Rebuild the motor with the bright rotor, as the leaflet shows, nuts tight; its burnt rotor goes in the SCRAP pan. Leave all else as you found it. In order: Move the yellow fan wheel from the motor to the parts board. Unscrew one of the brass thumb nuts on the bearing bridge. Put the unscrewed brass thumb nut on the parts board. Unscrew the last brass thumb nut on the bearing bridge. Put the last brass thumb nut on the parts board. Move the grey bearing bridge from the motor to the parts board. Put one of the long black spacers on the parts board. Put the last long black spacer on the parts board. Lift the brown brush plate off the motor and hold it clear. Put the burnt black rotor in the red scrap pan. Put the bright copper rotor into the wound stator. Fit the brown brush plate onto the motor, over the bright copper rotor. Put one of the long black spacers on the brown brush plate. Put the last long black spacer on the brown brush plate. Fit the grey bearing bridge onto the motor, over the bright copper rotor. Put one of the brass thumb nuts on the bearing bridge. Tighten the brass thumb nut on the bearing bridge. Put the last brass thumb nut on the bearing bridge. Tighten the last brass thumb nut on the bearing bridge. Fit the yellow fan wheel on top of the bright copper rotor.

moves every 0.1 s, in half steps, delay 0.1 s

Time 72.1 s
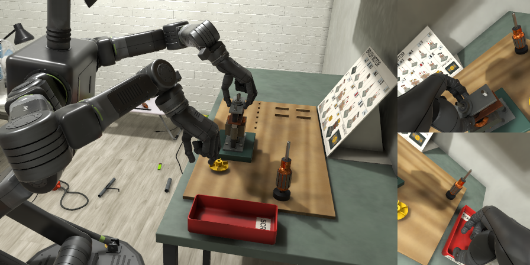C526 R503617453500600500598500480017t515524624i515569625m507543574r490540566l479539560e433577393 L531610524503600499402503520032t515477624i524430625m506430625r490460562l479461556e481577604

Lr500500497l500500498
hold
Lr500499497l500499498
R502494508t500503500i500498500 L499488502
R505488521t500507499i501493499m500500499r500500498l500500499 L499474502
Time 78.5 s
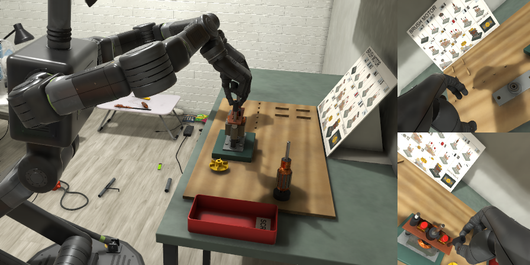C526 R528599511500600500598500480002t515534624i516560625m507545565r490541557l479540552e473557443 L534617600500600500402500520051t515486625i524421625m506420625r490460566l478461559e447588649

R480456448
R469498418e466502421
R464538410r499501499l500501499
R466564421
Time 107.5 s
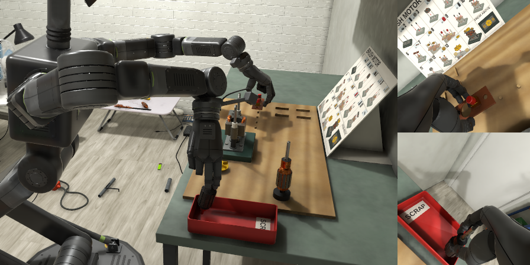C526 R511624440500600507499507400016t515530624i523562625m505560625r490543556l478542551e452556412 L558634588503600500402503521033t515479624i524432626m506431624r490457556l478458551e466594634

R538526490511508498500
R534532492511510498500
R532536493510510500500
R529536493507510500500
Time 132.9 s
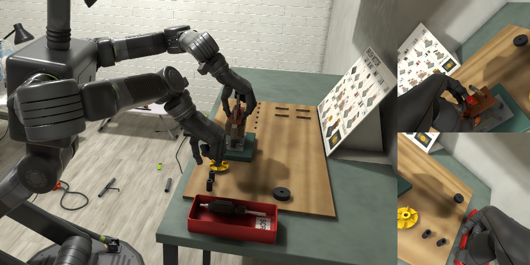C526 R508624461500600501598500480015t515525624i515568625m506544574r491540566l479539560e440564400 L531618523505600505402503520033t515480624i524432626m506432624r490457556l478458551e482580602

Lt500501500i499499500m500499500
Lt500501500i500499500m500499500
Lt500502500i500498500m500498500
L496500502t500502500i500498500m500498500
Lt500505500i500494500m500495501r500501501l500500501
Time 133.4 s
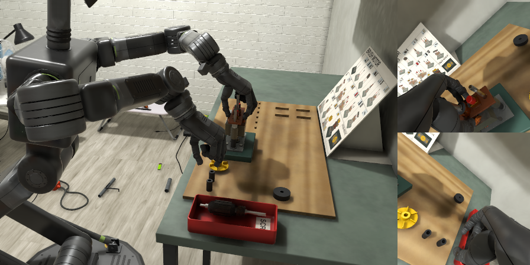C526 R508624461500600501598500480015t515525624i515568625m506544574r491540566l479539560e440564400 L531618523505600505402503520037t515482624i523429626m506429624r490457556l478458551e482580602

Lt500507500i500491500m500493501r500502504l500502503
Lt500507500m500493501r500501503l501502505
Lt500503500r500502506l501503504
Lt500498500r500501505l501501504
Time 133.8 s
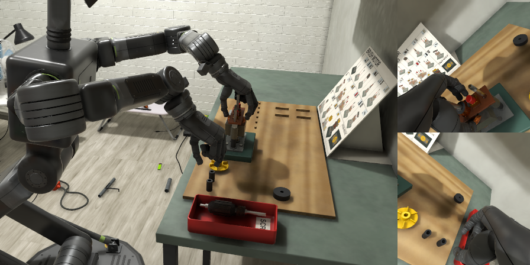C526 R508624461500600501598500480015t515525624i515568625m506544574r491540566l479539560e440564400 L531618523505600505402504520051t515488624i523421626m506423625r490458559l478460554e482580602

Lr500500504l501501504
Lr500500502l500500503
R499502509 Lr500500502l500500502
R501510520 L499496502
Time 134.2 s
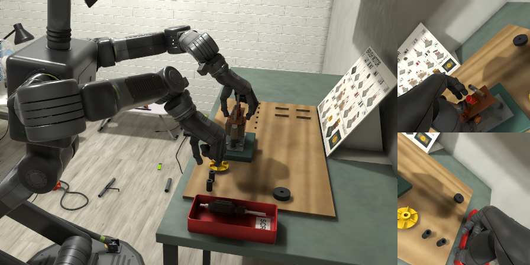C526 R508624461500600501598500480015t515525624i515568625m506544574r491540566l479539560e440564400 L531618523505600505402504520051t515486624i523420626m506421625r490459564l479461559e482580602

R505522535 L499484502
R508530544 L499468502r500500501e498478496
R510534550 L499446502
R507534551 L496428502
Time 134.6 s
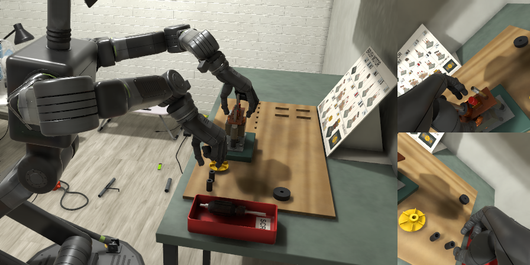C526 R509628467500600501598500480015t515525624i515568625m506544574r491540566l479539560e446563404 L531615523505600505402504520050t515486624i523420626m506421625r490459565l478461559e482578602

R505528539 L496418502
R504516527498500499500 L497420508
R500506514 L499436538
R498500506 L500458575499500502500e478490557
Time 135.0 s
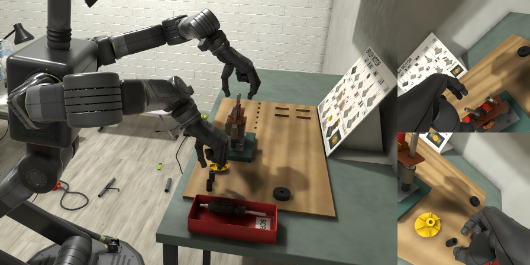C526 R511634475500600500598500480015t515525624i515568625m506544574r491540566l479539560e455563411 L531600523505600505402504520050t515486624i523420626m506421625r490459566l478461559e481571600

L502482600496500502500e470502579
L501498609
L499514608499500502500
L501522605499500502500
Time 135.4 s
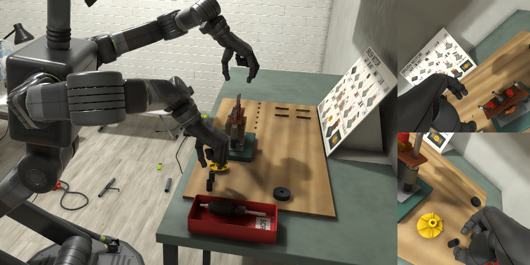C526 R511635476500600500598500480015t515525624i515568625m506544574r491540566l479539560e455563411 L532595542504600503402503520050t515486624i523420626m506421625r490459566l478461559e475571615

L502532603498500503500
L499538601e451532573
L499542601499500502500e447528568
L500542599499500502500
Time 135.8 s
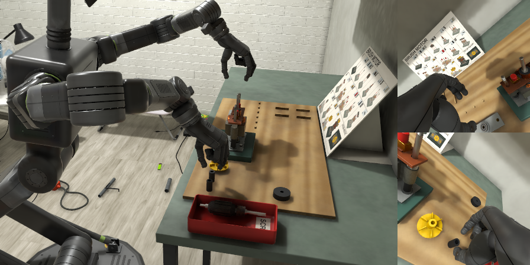C526 R511635476500600500598500480015t515525624i515568625m506544574r491540566l479539560e455563411 L533602564502600502402502520050t515486624i523420626m506421625r490459566l478461559e466578631

L500542599
L501540598499500502500
L500538592499500502500
L499534584499500502500
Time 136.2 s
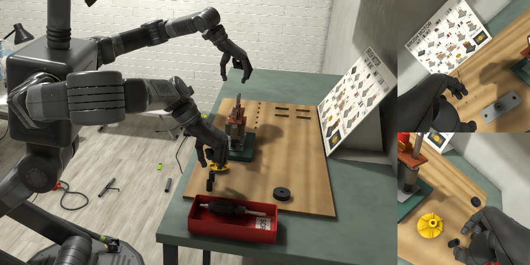C526 R511635476500600500598500480015t515525624i515568625m506544574r491540566l479539560e455563411 L533611585501600501402501521050t515486624i523420626m506421625r490459566l478461559e455584644

L499526565
L500518543499498502500
L499508519
L499500504500500500500
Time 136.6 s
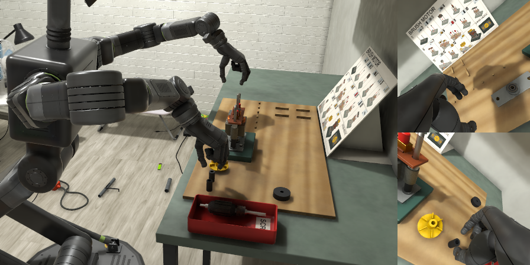C526 R511635476500600500598500480015t515525624i515568625m506544574r491540566l479539560e455563411 L534617599500600500402500520050t515486624i523420626m506421625r490459566l478461559e448588649

hold
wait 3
R499500497 L497496498
R498500496 L498496496
hold
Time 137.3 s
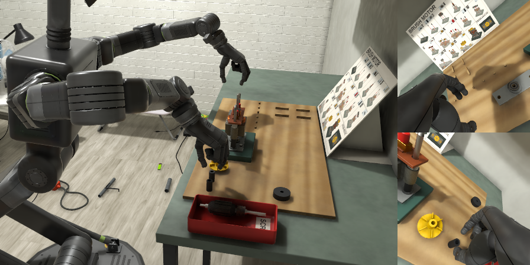C526 R511635476500600500598500480015t515525624i515568625m506544574r491540566l479539560e455563411 L534618600500600500402500520050t515486624i523420626m506421625r490459566l478461559e447588649

hold
hold
R498510499
R498524499502500501500
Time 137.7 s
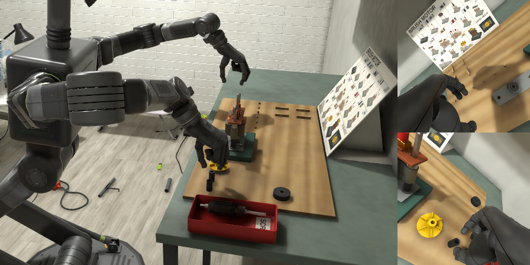C526 R511635476500600500598499480015t515525624i515568625m506544574r491540566l479539560e455564411 L534617600500600500402500520050t515486624i523420626m506421625r490459566l478461559e448588649

R498528499e508508506
R498522499 Le500494500
R498510499
hold
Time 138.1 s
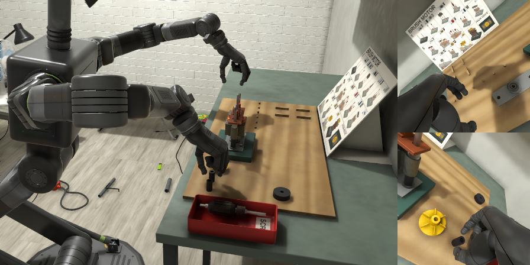C526 R511641476500600500598500480015t515525624i515568625m506544574r491540566l479539560e456565411 L534617600500600500402500520050t515486624i523420626m506421625r490459566l478461559e447587649

hold
Rt500502500i500498500
Rt500505500i500495500
hold
Rt500504500i500495500
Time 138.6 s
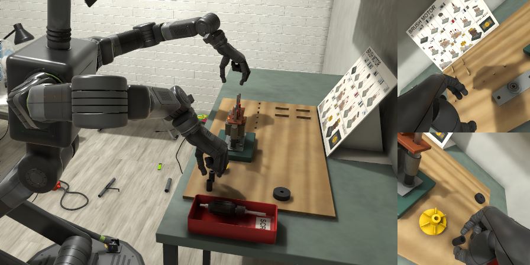C526 R511641475500600500598500480012t515527624i515566625m506544574r491540566l479539560e456565411 L534617600500600500402500520050t515486624i523420626m506421625r490459566l478461559e447587649

Rt500504500i500495500
Ri501495500
Rt500504500i501495500
Rt500501499i500498499
